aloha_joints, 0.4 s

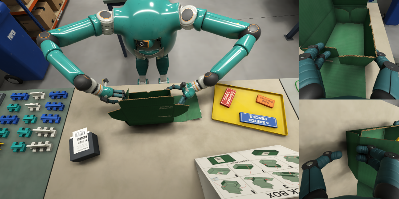R joints 114 79 -88 104 124 -60 -54, 502 -155 77, -4 50 -87, -6 86 50, 30, tips 0 -24 129, 12 23 130, -12 22 130. L joints 80 85 -65 115 139 -28 20, 497 116 63, 20 -85 -49, -98 -18 -8, 110, tips 0 65 145, 12 -67 145, -12 -56 148. Torso joints 382. Base. Camera 863 71 785, -45 -8 -89, -1 100 -9
[1.399, 1.489, -1.142, 2.005, 2.434, -0.496, 0.350, 0.87, 0.000, 0.065, 0.145, 0.012, -0.067, 0.145, -0.012, -0.056, 0.148, 1.994, 1.386, -1.530, 1.817, 2.173, -1.051, -0.946, 0.23, 0.000, -0.024, 0.129, 0.012, 0.023, 0.130, -0.012, 0.022, 0.130, 0.382, 0.000, 0.000, 0.000]

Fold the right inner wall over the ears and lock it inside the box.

[1.389, 1.463, -1.163, 1.961, 2.453, -0.528, 0.373, 0.79, 0.000, 0.063, 0.146, 0.012, -0.061, 0.147, -0.012, -0.061, 0.147, 2.034, 1.262, -1.575, 1.827, 2.081, -0.999, -0.796, 0.24, 0.000, -0.024, 0.129, 0.012, 0.023, 0.131, -0.012, 0.023, 0.131, 0.384, 0.000, 0.000, 0.000]
